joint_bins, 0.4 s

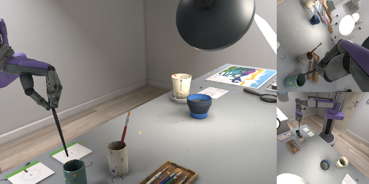R joints 67 93 97 48 -81 -105, 428 -509 234, 30 -23 -93, 86 49 15, 0, tips 16 41 122, 21 50 120, 4 54 124, -13 48 120, -28 50 106. Torso joints 626. Camera 610 -1112 463, 5 94 -33, 100 -7 -4

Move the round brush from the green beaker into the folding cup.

112 130 121 142 138 156 0 128 128 128 128 128 128 128 128 128 128 128 128 128 128 128 128
